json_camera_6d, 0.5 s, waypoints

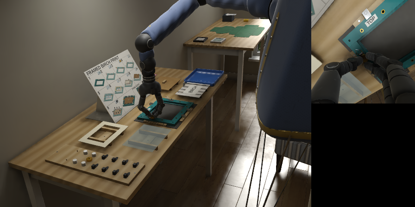R -19 51 1599, 7 91 41, 94 -20 28, 4, tips 0 -12 173, 15 16 176, -15 14 176. Base. Camera 773, -6 -90 -43
{"arm": {"position": [-0.019, 0.051, 1.599], "rotation": [-0.336, -0.371, 0.866, 0.940, -0.197, 0.280], "gripper": 0.004, "thumb": [0.000, -0.012, 0.173], "index": [0.015, 0.016, 0.176], "middle": [-0.015, 0.014, 0.176]}, "base": [0.000, 0.000, 0.000]}

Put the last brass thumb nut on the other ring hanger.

{"arm": {"position": [-0.018, 0.050, 1.600], "rotation": [-0.326, -0.371, 0.870, 0.943, -0.194, 0.271], "gripper": 0.029, "thumb": [0.000, -0.027, 0.177], "index": [0.015, 0.026, 0.178], "middle": [-0.015, 0.024, 0.178]}, "base": [0.000, 0.000, 0.000]}
